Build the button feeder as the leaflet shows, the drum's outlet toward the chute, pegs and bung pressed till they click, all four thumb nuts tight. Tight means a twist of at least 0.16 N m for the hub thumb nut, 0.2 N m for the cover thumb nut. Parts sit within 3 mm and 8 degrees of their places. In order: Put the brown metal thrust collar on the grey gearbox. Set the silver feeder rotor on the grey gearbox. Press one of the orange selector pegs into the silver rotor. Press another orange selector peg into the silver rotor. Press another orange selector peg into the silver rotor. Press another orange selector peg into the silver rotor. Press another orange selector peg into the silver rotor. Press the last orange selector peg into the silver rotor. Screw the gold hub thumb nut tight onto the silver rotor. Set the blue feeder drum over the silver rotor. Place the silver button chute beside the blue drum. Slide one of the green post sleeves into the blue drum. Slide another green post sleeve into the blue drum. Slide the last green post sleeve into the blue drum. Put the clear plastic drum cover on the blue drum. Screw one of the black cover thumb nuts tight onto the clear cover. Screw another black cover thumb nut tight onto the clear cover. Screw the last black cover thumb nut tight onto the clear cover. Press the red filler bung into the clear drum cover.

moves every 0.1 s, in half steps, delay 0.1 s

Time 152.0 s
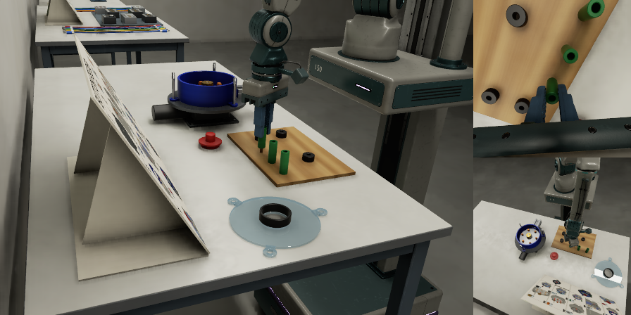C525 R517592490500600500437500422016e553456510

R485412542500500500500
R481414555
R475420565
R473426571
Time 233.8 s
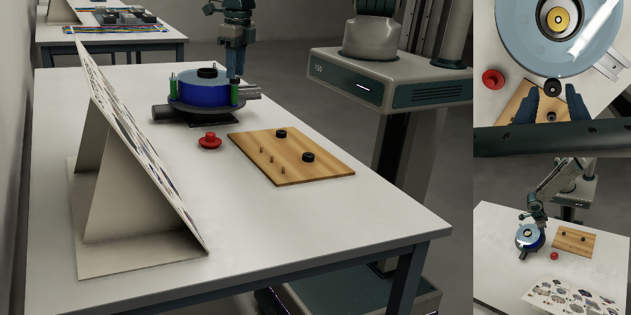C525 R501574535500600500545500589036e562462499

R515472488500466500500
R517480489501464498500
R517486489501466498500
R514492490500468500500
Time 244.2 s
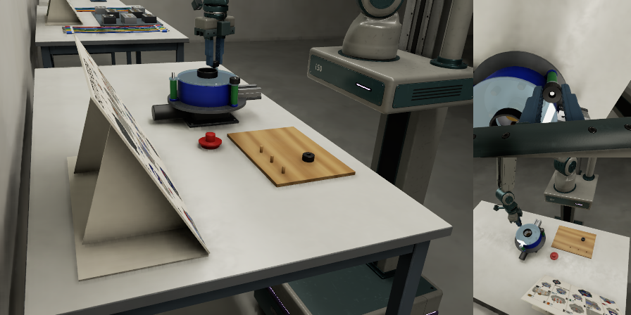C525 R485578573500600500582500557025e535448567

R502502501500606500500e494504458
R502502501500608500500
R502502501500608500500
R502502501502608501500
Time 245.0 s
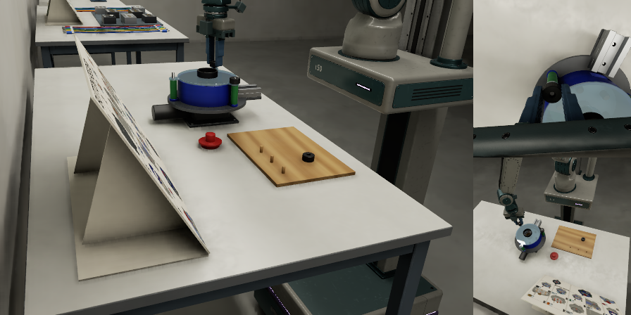C525 R485579573500600500555500416025e533450551

R500502500502608501500
R500502500502606501500
R500502500502606501500
R500502500502606501500
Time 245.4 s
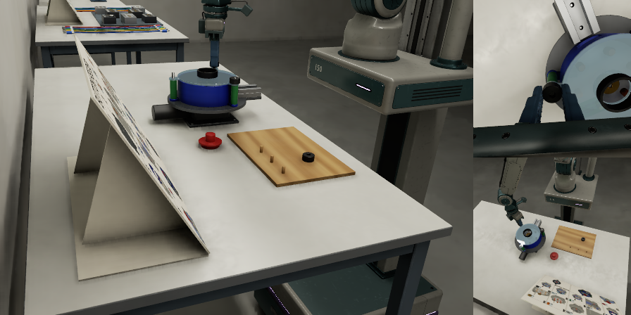C525 R485579573500600500477500403025e533453542

R500502500502606501500e494522451
R500500500502606501500
R500500500502606501500
R500500500502606501500
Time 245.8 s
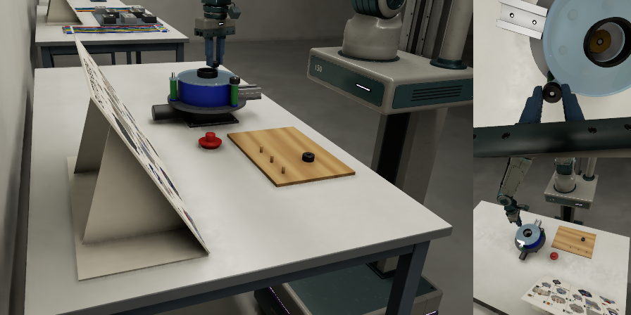C525 R485579573500600500414500449025e532458532

R500500500502606501500e493528453
R500500500502606501500
R500500500502606501500
R500500500501606503500e496534458
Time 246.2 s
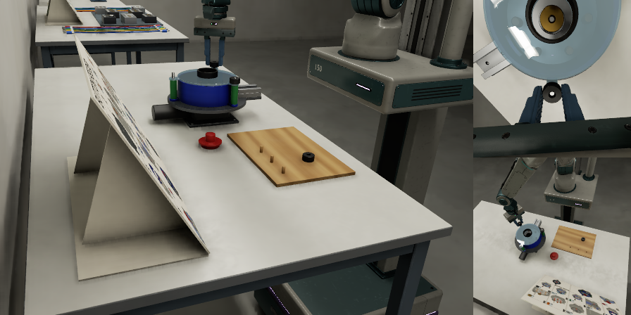C525 R485579573500600500404500526025e530464523

R500500500503606503500
R500500500504606501500
R500500500502598501500
R500500500501560503500
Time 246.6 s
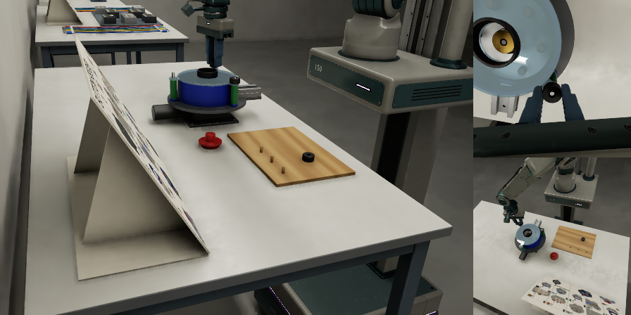C525 R485579573500600500451500587025e529471516

R500500500502522501500
hold
hold
R502500501500498500516
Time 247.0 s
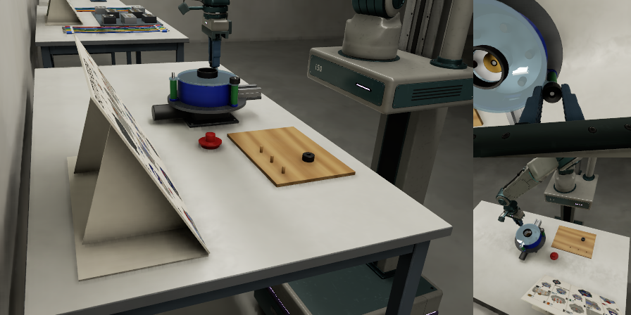C525 R485579573500600500468500595025e529471515

R502500501500488500500
R502500501500452500500e503488510
R500500500500414500500
R500500500501396498500
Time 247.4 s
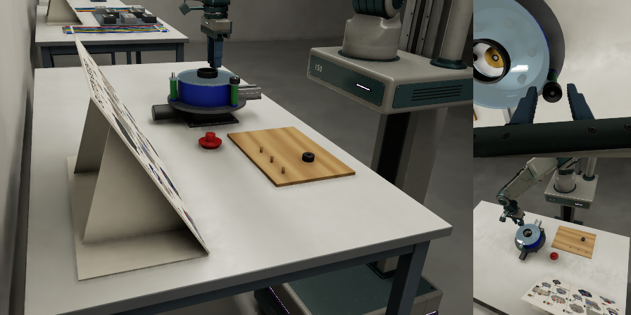C525 R485579573500600500446500584041e530468518

R499500502501394498500
R500500500500394500500e505470535
R500500500498394499500
R502500501499394497500
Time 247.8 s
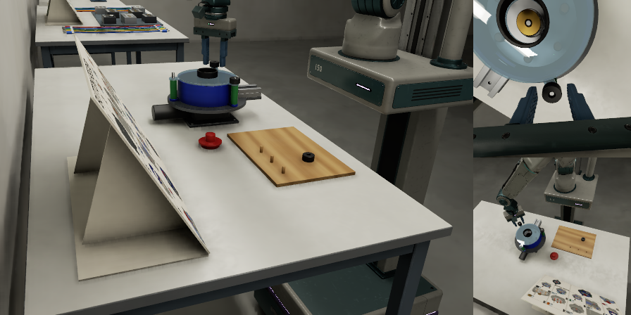C525 R485579573500600500402500519041e530462526

R499500502501394498500
R500498500500394500500e506476538
R500498500498394499500
R500500500499394497500
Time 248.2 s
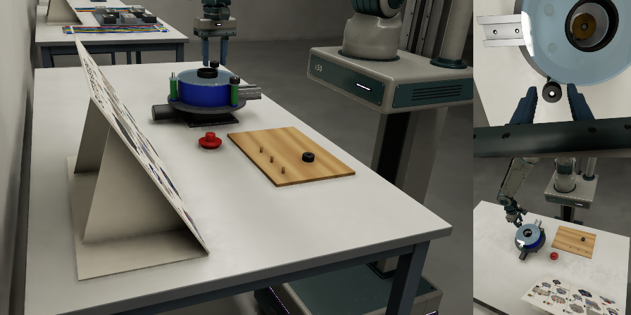C525 R485579573500600500418500443041e531456535

R499500502500394500500
R500500500500394500500
R503500499501396498500e505488535
R500500500499396497500
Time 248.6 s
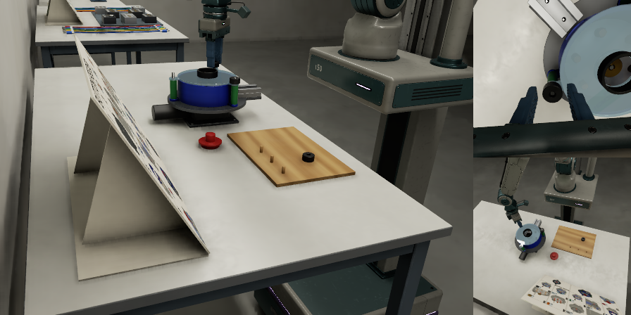C525 R485579573500600500485500401041e532452544

R500500500498394499500
R499500502500394500500
R500500500500394500500e504492531
R501500498500394500500
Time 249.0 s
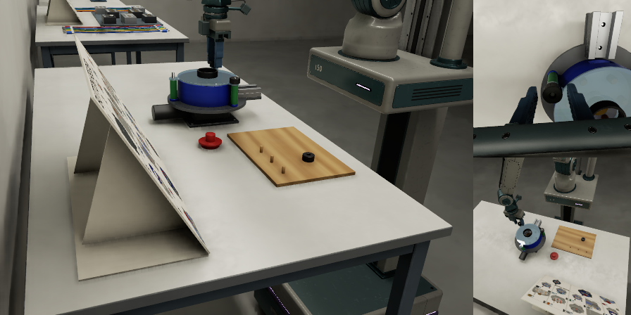C525 R485579573500600500560500420041e533450553

R502500501501394498500
R499500502499394497500
R498500499498402499500
R500500500500438500500
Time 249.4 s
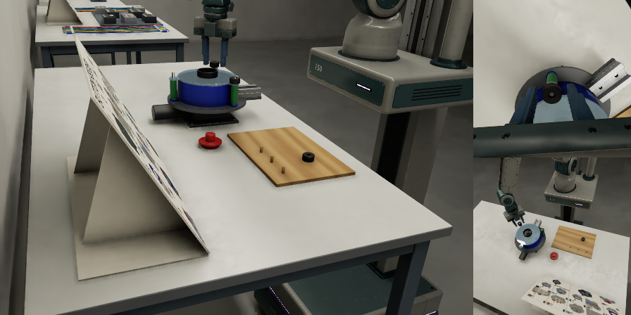C525 R485579573500600500599500488041e534449561

R502500501500476500460
R501500498
R500500500500512500500
R500500500500550500500
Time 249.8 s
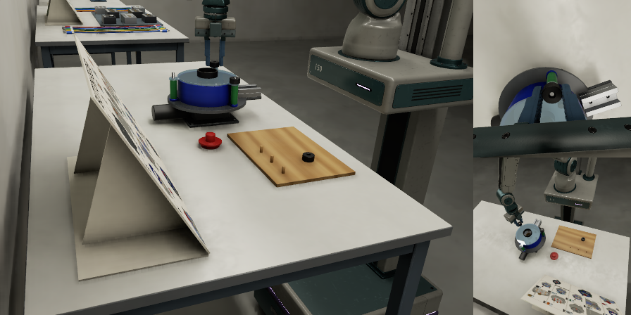C525 R485579573500600500600500506026e534449562

R500500500500590500500
R500500500502608501500e496506456
R500500500501610503500
R500500500501608503500
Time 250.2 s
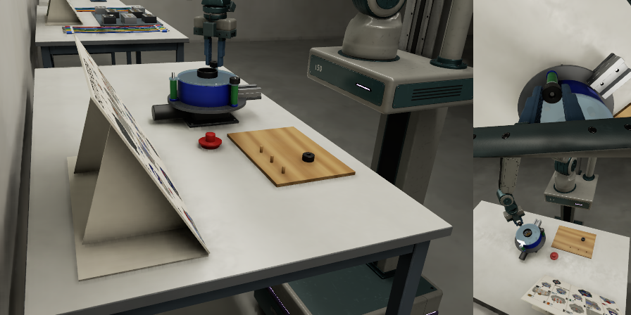C525 R485579573500600500582500443026e533450554

R500500500502610501500
R500500500502610501500e496512452
R500498500502610501500
R500498500502610501500
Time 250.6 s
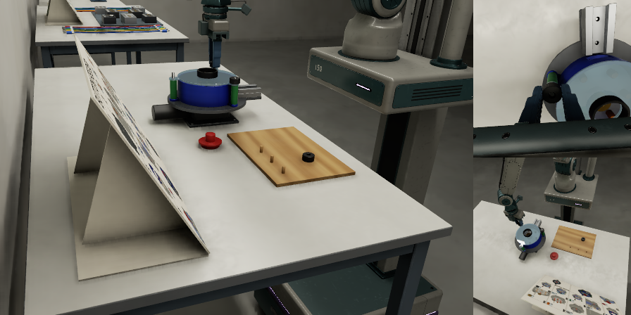C525 R485579573500600500514500401026e532452545

R500498500502608501500
R499498502502608501500e496518450
R499498502504610501500
R499498502504610501500
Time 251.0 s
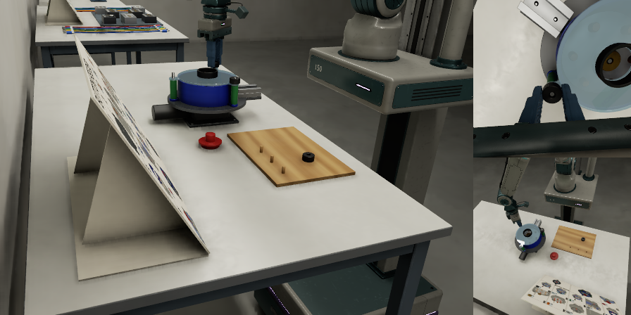C525 R485579573500600499436500423026e531456536

R499498502502610501500
R500498500502610501500
R500498500502610501500e496530450
R500498500502610501500
